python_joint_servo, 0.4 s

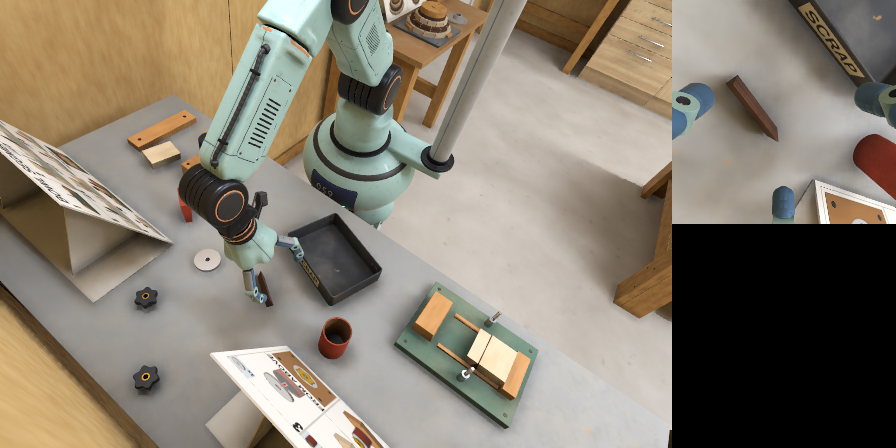R joints 0 29 101 15 59 -91, 427 54 942, -26 22 -94, 16 97 18, 101, tips 0 -58 147, 51 29 147, -51 29 147. Torso joints 280. Base. Camera 757 289 1609, -59 -22 -77, -51 85 16
arm.servo_j([-0.001, 0.499, 1.756, 0.254, 1.037, -1.590])
arm.gripper.move(0.101)
arm.move_thumb(0.000, -0.058, 0.147)
arm.move_index(0.051, 0.029, 0.147)
arm.move_middle(-0.051, 0.029, 0.147)
torso.move(0.280)
base.move(0.000, 0.000, 0.000)

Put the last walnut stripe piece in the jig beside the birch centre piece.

arm.servo_j([0.002, 0.517, 1.750, 0.240, 1.029, -1.602])
arm.move_index(0.050, 0.030, 0.147)
